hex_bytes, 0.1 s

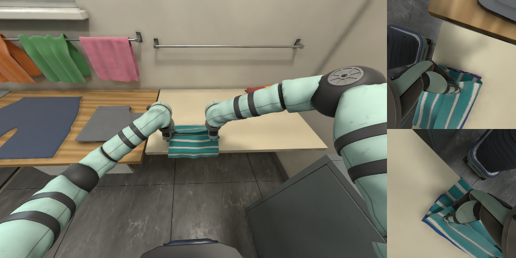R 99 479 420, 3 59 81, -3 81 -59, 0, tips 12 33 106, 19 40 105, 4 42 106. L -93 478 413, 29 59 75, 22 -81 55, 0, tips 13 -32 106, 18 -41 105, 6 -41 106. Base. Head -3 34. Camera 1271, 1 75 67, 100 -1 0

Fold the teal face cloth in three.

8057F97FC7F17FF7FFFFF8008008008008008008008008008018057FF80E7FC7FCFFE800800800800800800800800800800800800800800
